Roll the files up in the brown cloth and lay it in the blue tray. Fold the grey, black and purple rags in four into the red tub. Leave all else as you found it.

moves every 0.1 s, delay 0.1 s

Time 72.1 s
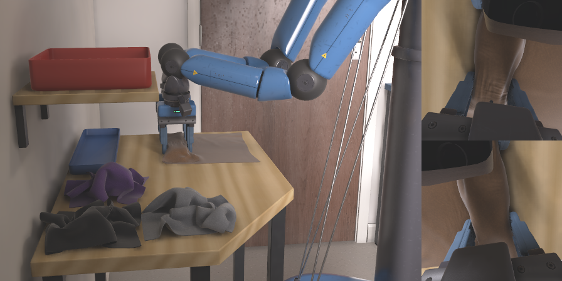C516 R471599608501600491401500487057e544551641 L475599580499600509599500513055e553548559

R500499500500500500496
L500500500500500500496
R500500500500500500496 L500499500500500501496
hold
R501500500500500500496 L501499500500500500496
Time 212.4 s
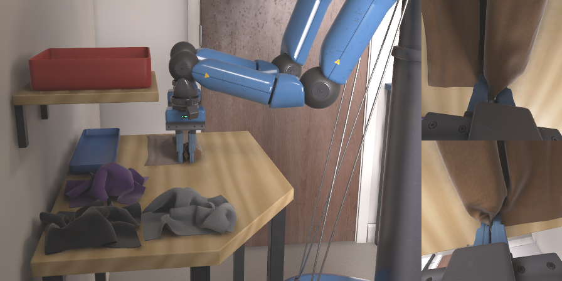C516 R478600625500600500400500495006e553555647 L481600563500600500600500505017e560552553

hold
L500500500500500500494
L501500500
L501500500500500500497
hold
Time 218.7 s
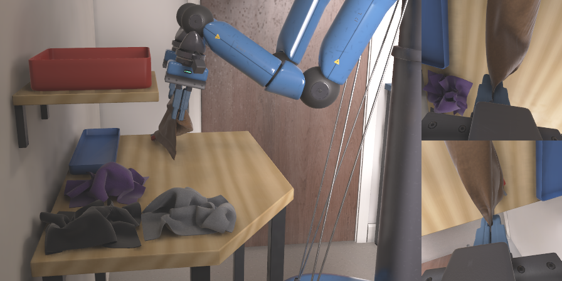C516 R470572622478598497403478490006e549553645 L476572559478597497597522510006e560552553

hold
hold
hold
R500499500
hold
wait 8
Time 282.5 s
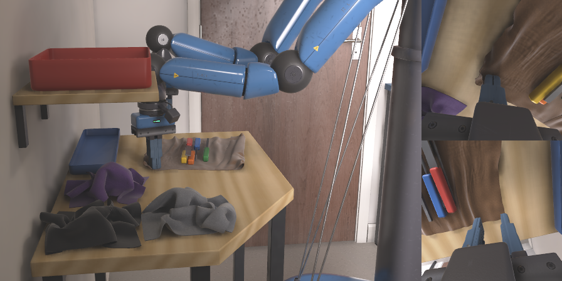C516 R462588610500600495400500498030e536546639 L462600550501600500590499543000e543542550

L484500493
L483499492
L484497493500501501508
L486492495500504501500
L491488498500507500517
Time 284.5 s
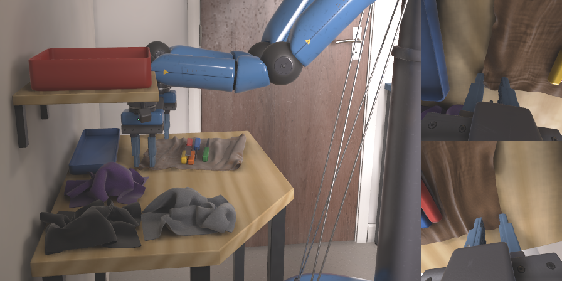C516 R461599611501600500400501501026e536545639 L457599550500600500600500500026e537538549

R502503500 L502504500
R503501500500500500494 L503502500500500500494
L503502500
R502501500500500500496 L503502500500500500495
R503501500 L504502500
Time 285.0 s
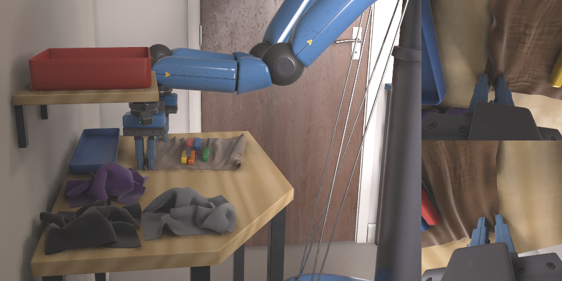C516 R461600611500600500400500501011e536546639 L458600550500600500600500499010e538538549

R504501500500500499497 L504502500500500499497
R504501500 L504502500
R503501500500500500497 L504502500500500500497
R503501500 L504502500
R503501500 L504502500
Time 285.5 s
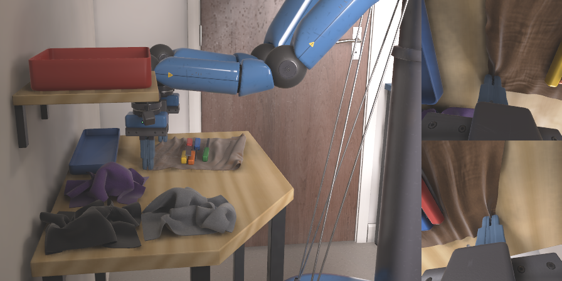C516 R463600611500600500400500501002e538546639 L459600550500600500600500499002e539540550

hold
R501501500
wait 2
R501498500 L503498500
R502493500500500501500 L505494499
R503487501 L506488499500500501500
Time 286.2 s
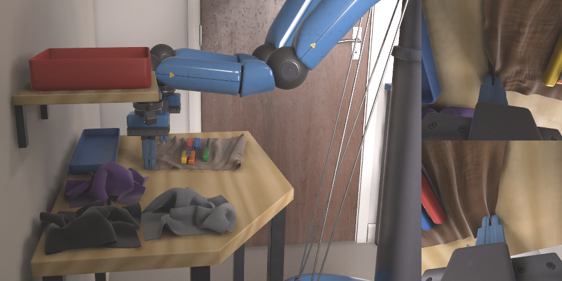C516 R464600611500600500400500501002e538547639 L460600550500600500600500499002e541541550

R505484502500500502500 L508483499500500502500
R506483502500500503500 L510482499500500503500
R508484501500500503500 L511483499500500503500
R510486501500500503500 L511485499500500503500
R511488501500500503500 L512486499500500503500
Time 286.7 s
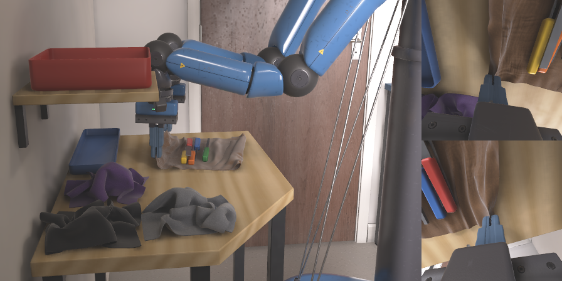C516 R467592612495600500400495501002e542549640 L465592550495600500600504499002e547545549

R512488500500500503500 L513487499500500503500
R513488500500500503500 L514487499500500503500
R514490500500500504500 L515488499500500503500
R514491501500500504500 L516490499500500504500
R515492501500500504500 L516491499500500505500
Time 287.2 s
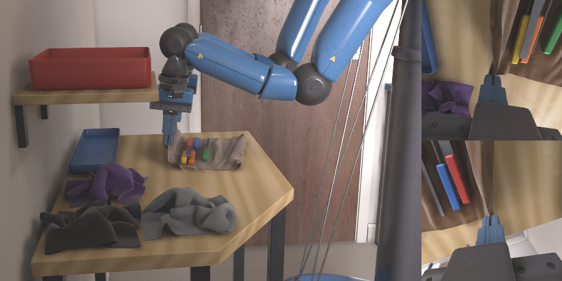C516 R473585612488599500401488501002e550553642 L472584549489599500599511499002e555550549

R515492500500500504500 L516491499500500505500
R514491500500500505500 L515490499501500505500
R513490500500500506500 L514489500501500505500
R510492500501500505500 L511491500500500505500
R506494500500500503500 L507493500
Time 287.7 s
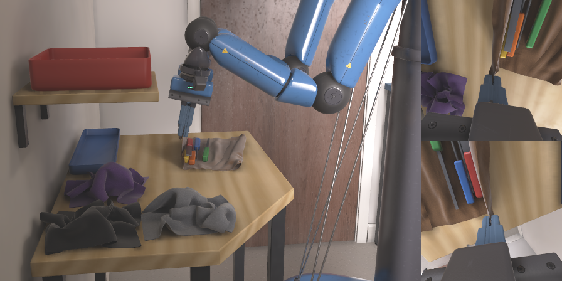C516 R481580612479598500402479501002e559556644 L481579549479598501598521499002e566555549

R503497500 L503496500500500502500
hold
hold
hold
hold
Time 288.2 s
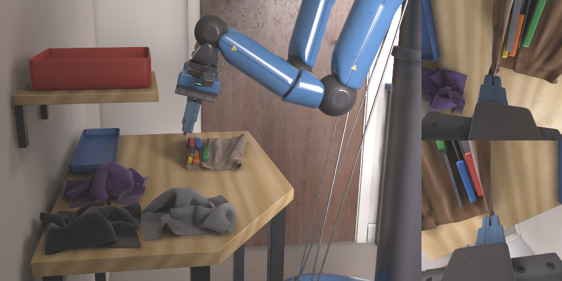C516 R483579612476597500403476501002e561557645 L483577549476597500597524499002e569556549

hold
R502498500501500502500 L503498500500500501500
R505496500501500503500 L505497500500500502500
R508494500500500503500 L508495500500500503500
R510493500500500504500 L510494500500500504500
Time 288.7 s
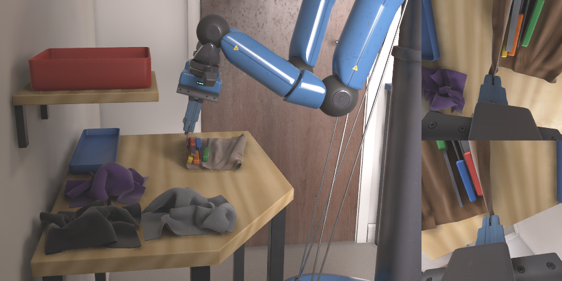C516 R484578612474597501403474501002e562557645 L484577549475597500597525499002e570556549

R511496500500500504500 L512497500500500504500
R512499500500500503500 L512500500500500503500
R510500500500500502500 L509501500500500502500
R507501500500500502500 L506501500500500502500
hold
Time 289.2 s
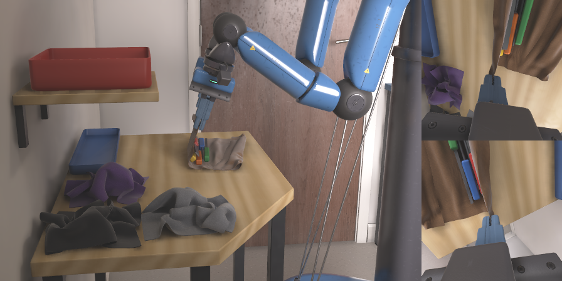C516 R490576612468595500405468501002e569559647 L490575549469595500595531499002e578558549

L501500500
hold
hold
hold
hold
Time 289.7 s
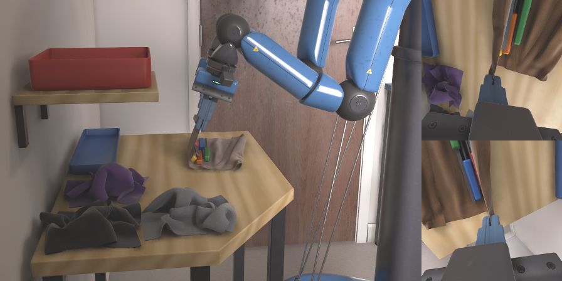C516 R490577612467595500405467501002e570559648 L490575549468595501595532499002e579559549

R503502500 L503503500
R506506500500500499500 L507506500500500499500
R509510500500500498500 L510509499
R510512500500500498500 L512512499500500498500
R510513500500500497500 L513514500500500497500
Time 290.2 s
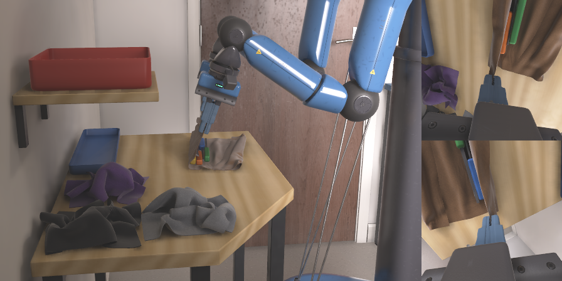C516 R493579612469595500405469501002e572560649 L493578548469595501595531499002e582559549

R510515500500500496500 L512515500500500497500
R509515500500500496500 L511516500500500496500
R508515500500500495500 L510516500500500495500
R507516500499500495500 L508517500500500495500
R505517500499500494500 L506518500499500494500
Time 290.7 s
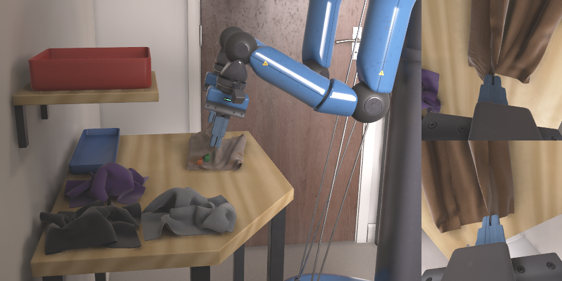C516 R498588612476597501403476501002e575560651 L499587548476597501597524499002e588560549

R502517500500500494500 L503518500499500494500
R500516501500500494500 L500517500500500494500
R499513500500500495500 L499514500500500495500
R499508500500500497500 L499510500500500496500
R500504500 L499505500
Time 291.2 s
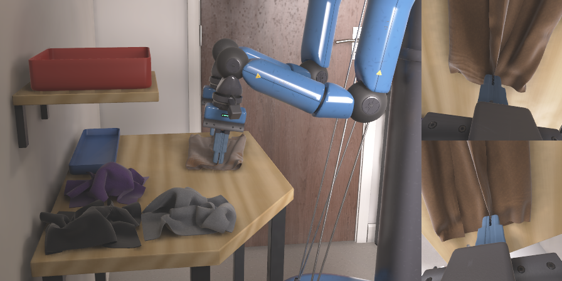C516 R499597612487599500401487501002e574560650 L501596548486599500599514499002e586560549

hold
hold
R500499500
hold
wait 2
R499500500
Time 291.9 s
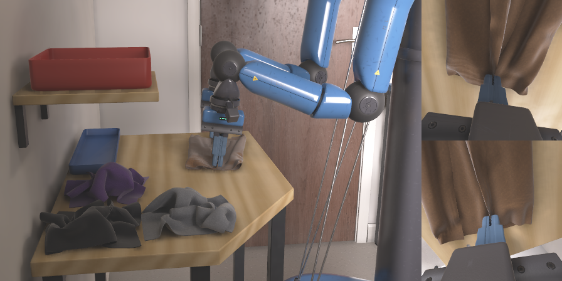C516 R499598612488599500401488501002e573560650 L500598548488599500599512499002e585560549

hold
hold
hold
R500499500500500500510 L500500500500500498512
R500499500500500500520 L499500500500500496524
R500500500 L498500500500500495500
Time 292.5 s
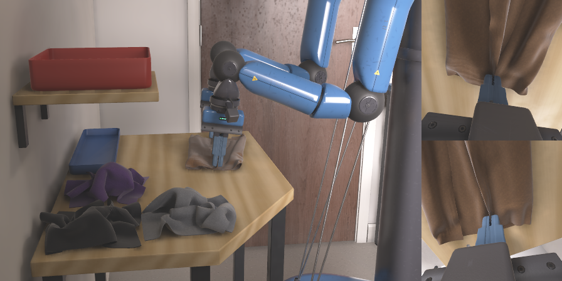C516 R498598612488599500401488501002e573560650 L500598548489599500599511499002e584560549

L498501500500500494500
L499502500500500494500
R501499500 L500503500500500495500
R501495500 L501505500
R501491500500500501500 L500505500500500499504
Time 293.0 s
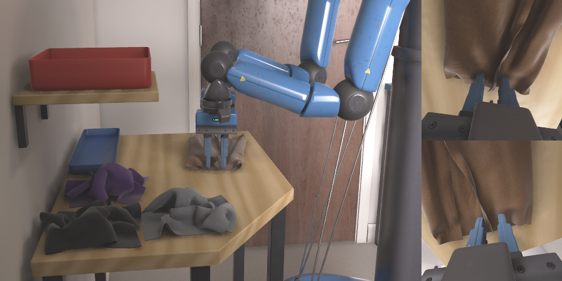C516 R498598612488599500401488501022e573560650 L500599548500600500600500499026e578558549

R502486501500500503500 L500503500500500500500
R505484502500500504503 L500501500500500500511
R509487502500500504500 L502501500
R514492501501500503506 L503501500500500500511
R517495501501500502500 L505501500
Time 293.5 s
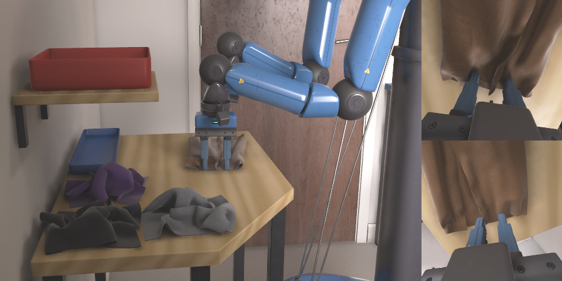C516 R501591613482598500402482501022e576560652 L500600548500600500600500499041e578558549

R518497501500500503504 L507501500500500500511
R518499501500500503500 L508501500
R519499501500500502503 L508501500500500500511
R519498501500500502500 L508501500
R517498501500500502500 L507501500500500500512
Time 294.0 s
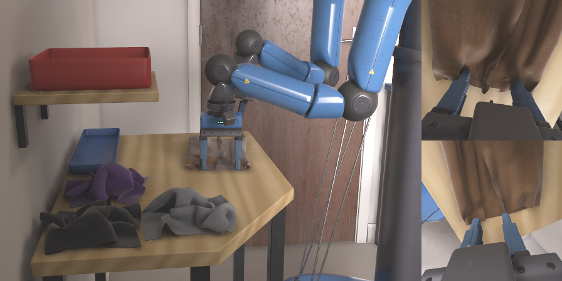C516 R511589613477597500403477501034e585560657 L503600548500600500600500499074e581559549

R514499500500500502500 L507501500
R510500500 L507501500500500500507
R505499500 L508501500
R502500500500500500500 L507501499
R500500500 L504501499
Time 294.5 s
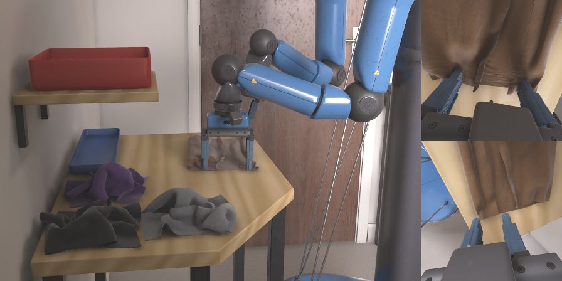C516 R518589614474597500403474501034e590560662 L507600549500600500600500499092e585560549

L502500500
L503494500500500502500
L505487500500500504493
L510481500500500507500
L516478500500500509500
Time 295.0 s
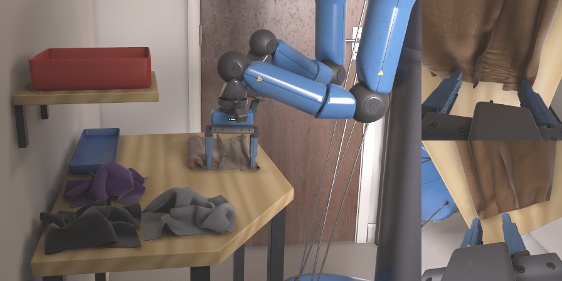C516 R518589614474597500403474501034e590560662 L509597548497600500600503499093e588560549

L516482500500500508493
L512488500500500506500
L506494500500500503493
hold
L499500500500500499493
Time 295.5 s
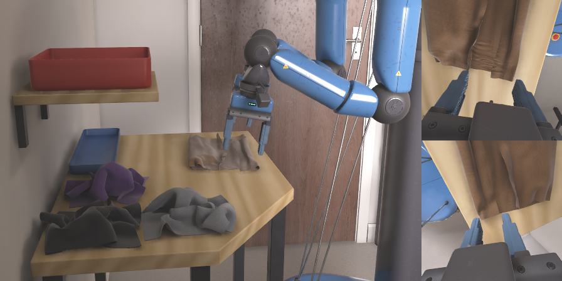C516 R518589614474597500403474501034e590560662 L516589548484599500599516499072e599560549

hold
L500500500500500500493
hold
L501500500500500500493
R501500500
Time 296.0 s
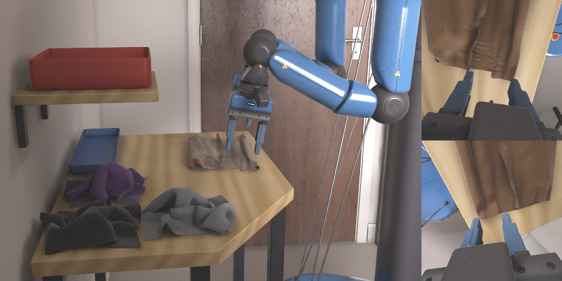C516 R518589614474597500403474501034e590560662 L515589548485599500599515499058e599560549

L501500500500500500493
hold
L500500500500500500496
hold
hold
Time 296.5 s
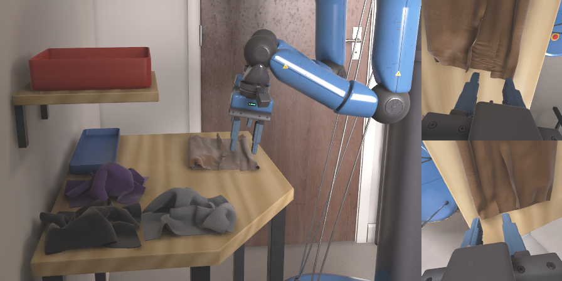C516 R518589614474597500403474501034e590560662 L516589548485599500599515499040e599560549

R501503499500499497500 L506502501500499500496
R503506498500497493497 L513504502500497499492
R503507498500496492500 L515505502500496499500
R503507499500497492500 L514506501500497499500
R501511499500498493500 L509511501500498497500
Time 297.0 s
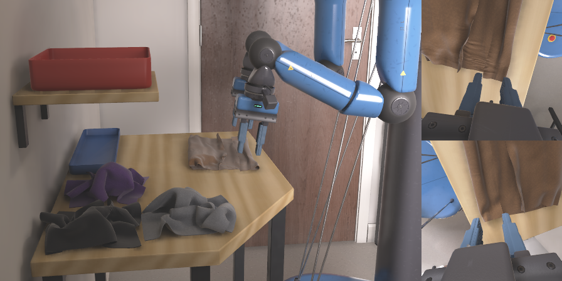C516 R519591613482598500402482497032e588560660 L520591549486599499599514503032e604560549

R500515499500500494500 L504516501500499495500
R500515500500500496500 L501516500501500495500
R500513500500500497500 L501513500501500496500
R500509500500500498500 L501509500
R500505500 L501505500
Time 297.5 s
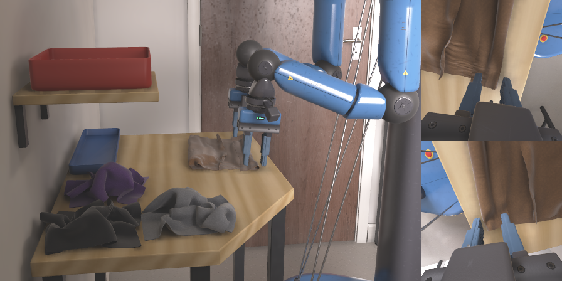C516 R519598613493600500400493496031e586560658 L523598549493600500600507505032e604560549

hold
L500500500
R500500500500500500493 L500500500500500500492
L499500500
hold
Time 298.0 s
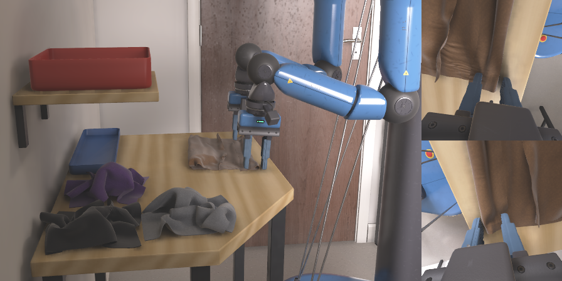C516 R519600613493600500400493496031e586560658 L523600549493600500600507505032e605560549

hold
R500499500500500500493 L500499500500500500493
hold
R499500500500500500497 L499500500500500500497
hold
